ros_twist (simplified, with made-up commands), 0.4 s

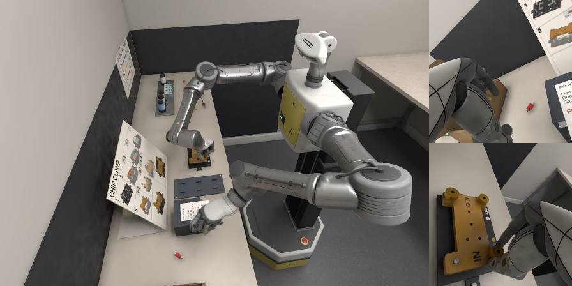R 522 -5 53, 0 0 -100, -63 -77 0, 8, tips 16 33 134, 16 68 136, 7 47 80, -11 43 71. L 565 419 143, 32 11 -94, -89 -32 -34, 34, tips 14 -16 125, 16 -86 127, 7 -47 80, -11 -43 71. Base. Camera 571 818 891, -9 -73 -67, -99 14 -2

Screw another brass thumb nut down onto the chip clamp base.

right_twist: {linear: {x: 0.001, y: -0.001, z: -0.001}, angular: {x: -0.01, y: 0.01, z: -0.05}}
right_gripper: {position: 0.000}
right_thumb: {thumb_x: 0.021, thumb_y: 0.111, thumb_z: -0.084}
right_index: {index_x: 0.026, index_y: -0.106, index_z: -0.084}
right_middle: {middle_x: 0.000, middle_y: 0.000, middle_z: -0.012}
right_ring: {ring_x: 0.000, ring_y: 0.000, ring_z: -0.011}
left_twist: {linear: {x: 0.000, y: 0.001, z: -0.001}, angular: {x: 0.00, y: 0.00, z: 0.00}}
left_gripper: {position: 0.034}
left_thumb: {thumb_x: 0.000, thumb_y: 0.000, thumb_z: 0.000}
left_index: {index_x: 0.000, index_y: 0.000, index_z: 0.000}
left_middle: {middle_x: 0.000, middle_y: 0.000, middle_z: 0.000}
left_ring: {ring_x: 0.000, ring_y: 0.000, ring_z: 0.000}
cmd_vel: {linear: {x: 0.000, y: 0.000}, angular: {z: 0.000}}
